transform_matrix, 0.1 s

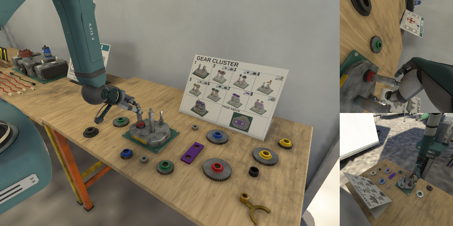R 518 143 133, 67 -32 -67, 44 90 1, 31, tips 15 15 124, 15 78 125, 6 44 74. Base. Camera 105 -408 529, 63 57 -53, 66 -75 -2
matrix: -0.605 0.436 0.667 0.518 0.299 0.900 -0.317 0.143 -0.738 0.007 -0.675 0.133; gripper: 0.031; thumb: 0.015 0.015 0.124; index: 0.015 0.078 0.125; middle: 0.006 0.044 0.074
base: 0.000 0.000 0.000

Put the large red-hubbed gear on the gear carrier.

matrix: -0.604 0.436 0.667 0.518 0.299 0.900 -0.317 0.142 -0.738 0.008 -0.674 0.132; gripper: 0.032; thumb: 0.015 0.014 0.124; index: 0.015 0.080 0.126
